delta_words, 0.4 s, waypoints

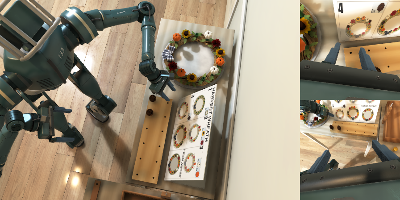R -341 1210 363, 75 65 12, 18 -3 -98, 110. L 70 1439 586, 50 82 -29, -49 0 -87, 50. Base. Camera 2336, -2 93 36, 100 2 0

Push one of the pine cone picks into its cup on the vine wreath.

R right 0 L left 100 down 14 near 71 cw 16
